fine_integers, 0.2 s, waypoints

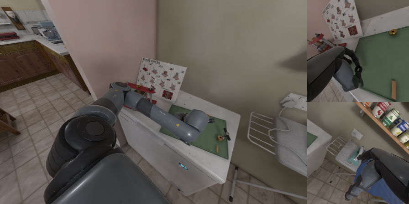R 466 -414 364, 0 0 -100, 100 0 0, 96, tips 17 -13 122, 29 106 123, 6 107 125, -18 107 121. L 474 167 74, 1 -1 -100, -53 -85 0, 8, tips 17 -29 107, 25 -62 109, 6 -44 64, -13 -42 57. Base. Head 42 43. Camera 112 55 592, 54 48 -69, 67 -75 0
46638,-41358,36428,-22213,-22209,-3,9600,1683,-1270,12193,2906,10595,12350,560,10699,12462,-1797,10678,12109,47406,16653,7360,30133,-8677,164,815,1719,-2860,10710,2533,-6211,10884,560,-4438,6434,-1346,-4182,5677,0,0,0,7280,7560

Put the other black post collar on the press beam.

46656,-41358,36439,-22215,-22210,0,9600,1682,-1266,12195,2905,10593,12351,560,10697,12462,-1797,10676,12109,47736,18540,11249,30146,-8666,105,0,1825,-3410,10494,2533,-5496,10554,560,-4459,6392,-1324,-4122,5707,-1,1,1,7270,7560
